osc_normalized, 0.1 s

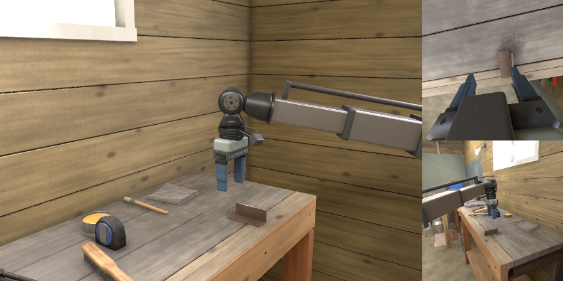R 489 681 117, 0 0 -100, 43 -90 0, 72. Camera -358 1196 450, 86 -46 -22, -47 -88 0

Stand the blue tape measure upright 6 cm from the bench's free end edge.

[0.009, 0.137, 0.001, -0.004, 0.001, 0.014, -0.53]
